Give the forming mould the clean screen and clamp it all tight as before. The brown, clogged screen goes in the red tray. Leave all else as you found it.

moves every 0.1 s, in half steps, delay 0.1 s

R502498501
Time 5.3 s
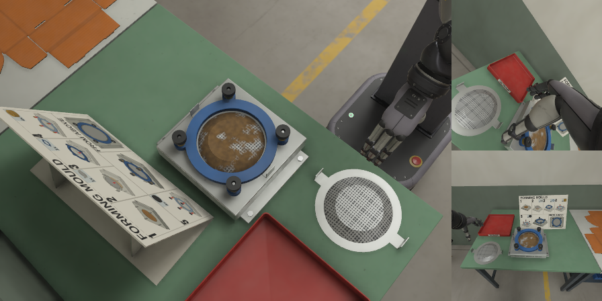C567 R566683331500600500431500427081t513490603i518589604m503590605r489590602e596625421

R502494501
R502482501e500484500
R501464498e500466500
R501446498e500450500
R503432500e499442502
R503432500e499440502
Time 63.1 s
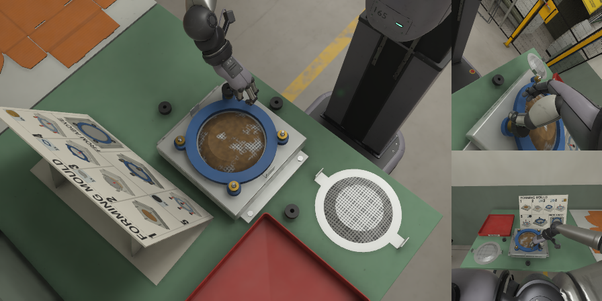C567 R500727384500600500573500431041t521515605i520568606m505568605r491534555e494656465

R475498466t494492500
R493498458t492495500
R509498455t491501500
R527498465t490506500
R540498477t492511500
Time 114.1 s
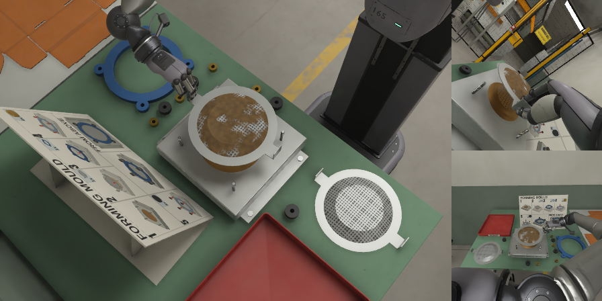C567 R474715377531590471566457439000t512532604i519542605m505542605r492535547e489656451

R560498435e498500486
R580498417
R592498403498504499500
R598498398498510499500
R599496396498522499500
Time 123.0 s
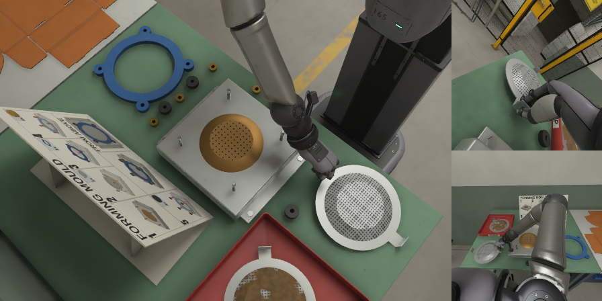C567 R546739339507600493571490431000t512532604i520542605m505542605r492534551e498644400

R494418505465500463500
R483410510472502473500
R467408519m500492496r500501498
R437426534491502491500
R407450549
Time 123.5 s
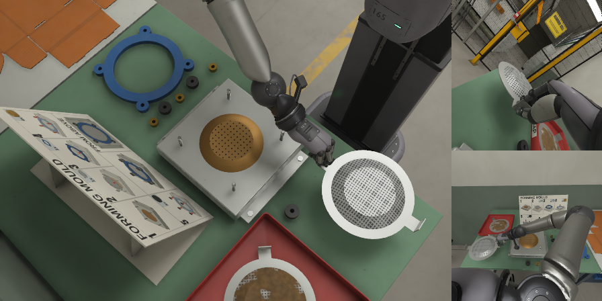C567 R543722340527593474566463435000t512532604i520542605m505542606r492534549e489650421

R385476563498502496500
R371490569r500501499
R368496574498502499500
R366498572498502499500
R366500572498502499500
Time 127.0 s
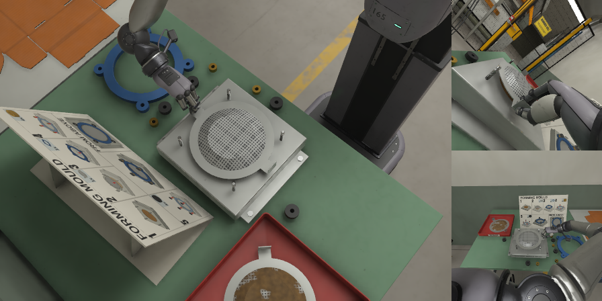C567 R474730376529591470562458433000t513531604i520542605m507542605r492536547e488658445

R501516498
R501518498
R501518498499500504500
R503514500504500508500
R503508500506500509500
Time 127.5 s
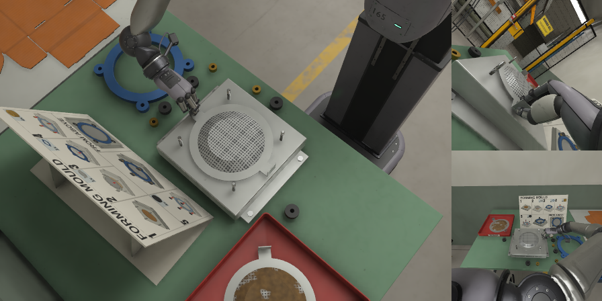C567 R473733376527591469563459434000t513531604i520542605m507542605r492536547e488660445

hold
hold
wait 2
R503500500500498500500t501510497i499496499m498494497
R503500500500496500500t500503499i500498500m499498499
R503500500499496502500t500499500i500501500m500501500
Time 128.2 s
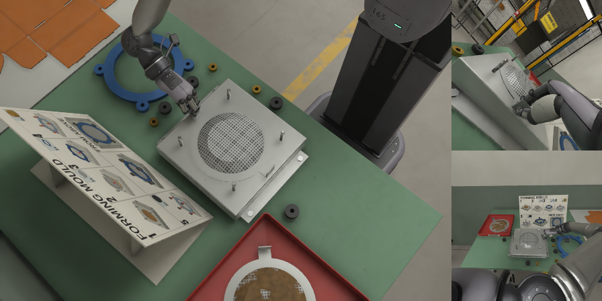C567 R473734376523593472565463433000t513532604i520542605m506542605r492536547e488659445

R503496500499496502500t500498500i499501500m501502500
R503488500t500498500i500505501m501504500
R503476500t501497500i500505500m501505500
R503460500500498500500t501488500i502517500m500515500r500499504
R502448501502496501500t501477499i500528497m500522500
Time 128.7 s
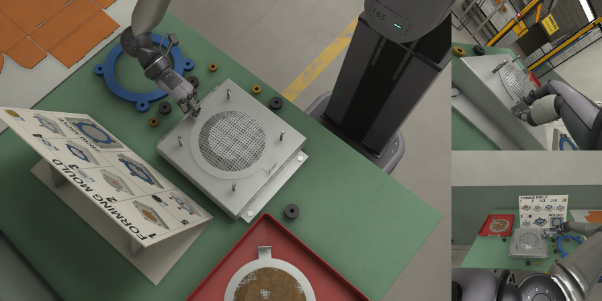C567 R473733376523593472566463435005t512527604i520544606m507546606r492536547e488658445

R500440514504488505500t500474500i500530498m499526500r500499504
R497442529506478509500i499522499m499521500r500499505
R492462550507468515500t499492500
R489490568509460519500r500499504
R485516580511454520500r500500502
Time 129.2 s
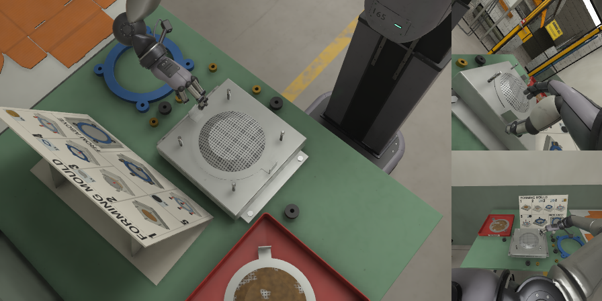C567 R473723379522594476573468440064t513500605i520577605m506576606r492534553e489653448

R486532583511452520500
R486542586511450520500m499500500
R488546584511452520500
R488548584512452521500
R488548584512452521500
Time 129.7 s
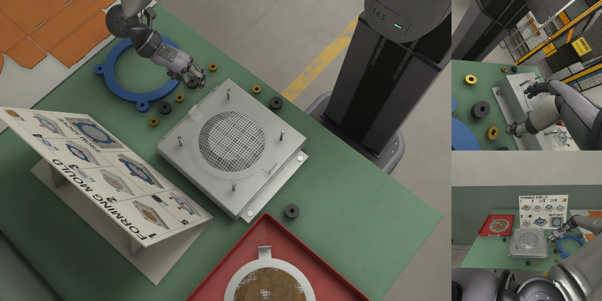C567 R470729395515598487592482465065t512501605i520578605m505578606r492534555e489653448

R487548581512450521500
R489546582512452521500
R488544577510458517500
R490538571507468515500
R493526549
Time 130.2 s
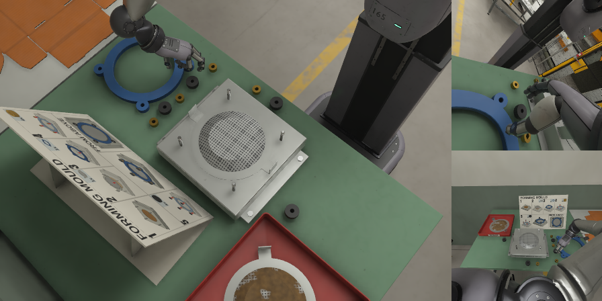C567 R466738412504600498600496494065t512501605i520578605m505578606r492534555e489654448

R497514529504490505500
hold
hold
hold
R503518500t500504500i500496500m500496500
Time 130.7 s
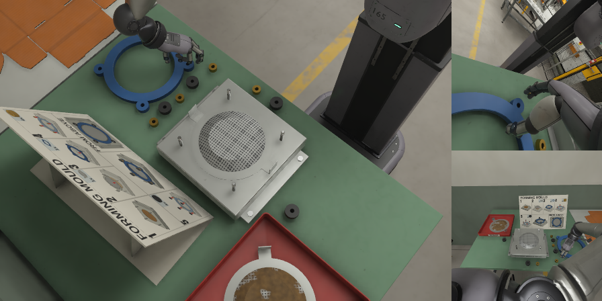C567 R465742418500600500600500503065t512501605i520578605m505578606r492534555e489654449

R501532498t500505500i500495500
R502536497m500495500
R502526497t500505500i500495500m500495500
Rt500504500i500495500m500495500
R501504498499500502500t500504500i500495500m500495500
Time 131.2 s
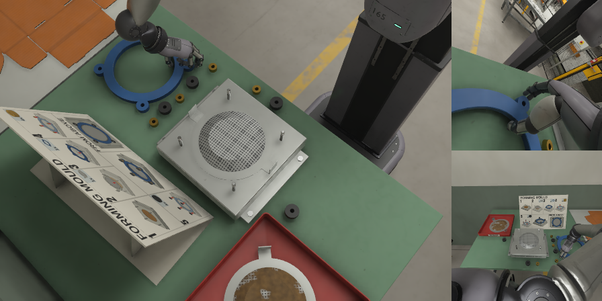C567 R465747418500600501600500503055t512506605i520572605m505572606r492534555e488656447

Rt500504500i500495500m500495500
Rt500504500i500495500m500494500
Rt500504500i500501500m500500499
Rt501506500i500497500m500497499
Rt502521497i499491499m500490497r500500498
R503498500t503533491i499482497m500483495
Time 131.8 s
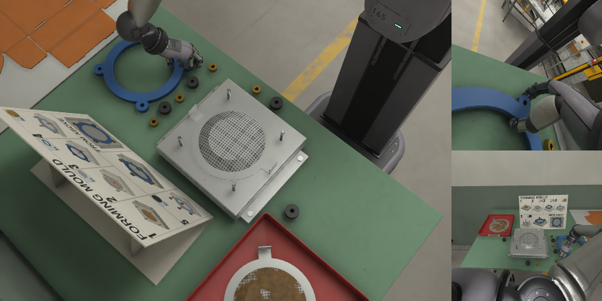C567 R465747418500600500600500503045t512511605i520568605m505568605r492534555e488657447

R504488501500500507500t503536489i498481496m500481494r500500497
R504472501499500512500t503536488i498480495m500480494
R504446501499500512500t503536488r500500498
R504422498r500500498
R505392496t503538487i498482496r500500498
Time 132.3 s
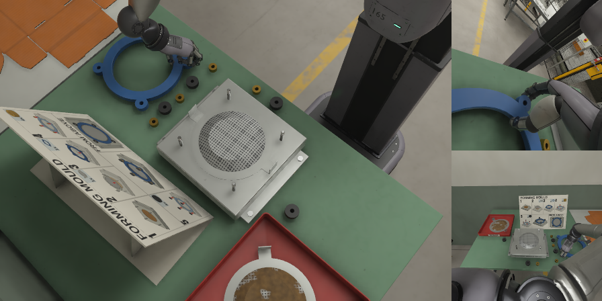C567 R465743418496600500600504503042t513511605i520565605m505565605r492534552e489654450

R510370492
R529368472r500500498
R554382447
R578418420
R594454400r500501498e501470481
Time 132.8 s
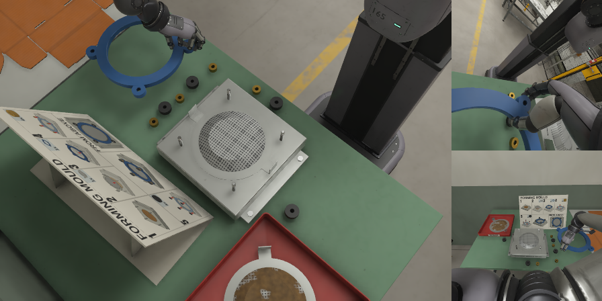C567 R470721413495600499600505503041t513511605i521565605m505565605r492534549e493645458

R605480388
R610494384
R613500384
R614502382m500482495r500501499
R615502381
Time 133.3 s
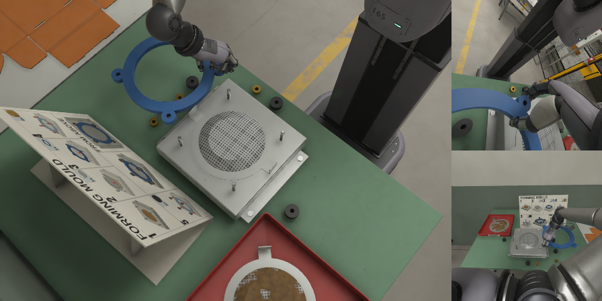C567 R489718392495600501600505503041t513511605i521565605m505565605r492535547e492639450

R615502381
R614502382
R613502384
R606502391
R595504403
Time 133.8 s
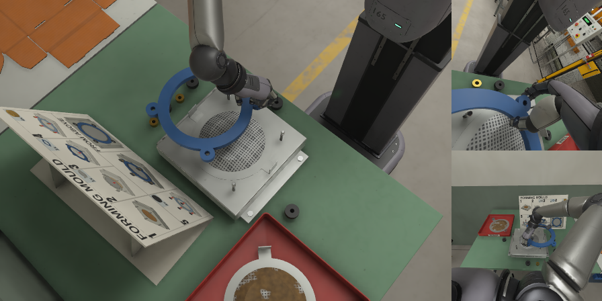C567 R510718370495600501600505503041t512511605i521565605m505565605r492536547e492635431

R574512425
R553520449
R531518470
hold
hold
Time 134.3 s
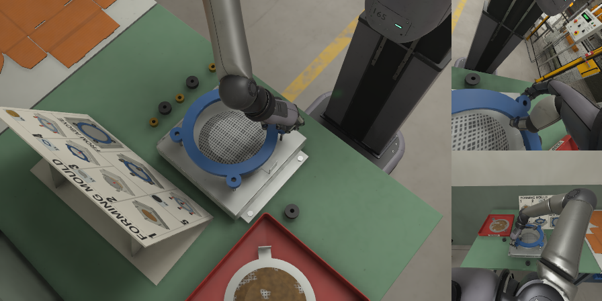C567 R521721358495600500600505503041t512512605i521565605m505565605r492536547e495636416

R504500498499500504500
Rt505538487
hold
hold
R503498500499500504500
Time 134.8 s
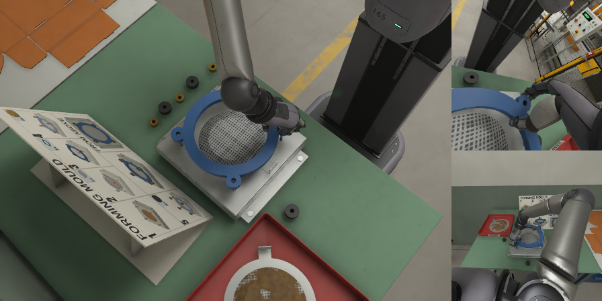C567 R522722357495600500600505503041t513511605i521565605m505565605r492536547e495636414

R504500501
R504502501498502506500
R504504501
R503504500498504506500
R504506498
